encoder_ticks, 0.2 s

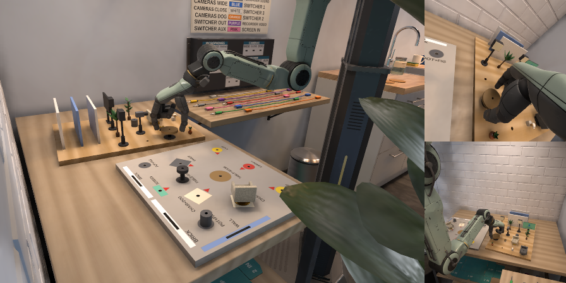R joints -42 -1 109 -15 -72 24, 467 301 57, 2 1 -100, 95 31 2, 43, tips 19 14 149, 19 99 150, 7 52 90, -13 49 80. Torso joints 763. Base. Camera 60 1111 397, 27 -88 -40, -95 -32 5
1574,2032,3284,1879,1227,2316,43,19,14,149,19,99,150,7,52,90,-13,49,80,763,0,0,2048

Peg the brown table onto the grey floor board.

1574,2029,3276,1877,1238,2319,39,19,17,149,19,96,150,8,52,89,-13,49,80,763,0,0,2048
